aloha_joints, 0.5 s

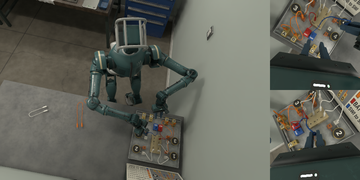R joints 84 18 -83 79 74 -57 15, 599 39 950, 41 45 -79, 74 -67 0, 11. L joints 99 45 -94 114 71 -79 70, 503 154 985, 47 -2 -88, -4 -100 0, 31. Torso joints 356. Base. Camera 753 -244 2203, -37 20 -91, 22 97 12
[1.736, 0.777, -1.640, 1.996, 1.240, -1.383, 1.224, 0.28, 1.458, 0.316, -1.456, 1.381, 1.291, -0.989, 0.264, 0.10, 0.356, 0.000, 0.000, 0.000]

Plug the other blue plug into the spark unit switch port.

[1.853, 0.735, -1.562, 1.901, 1.498, -1.518, 1.100, 0.24, 1.463, 0.072, -1.450, 1.042, 1.326, -0.960, 0.155, 0.00, 0.356, 0.000, 0.000, 0.000]
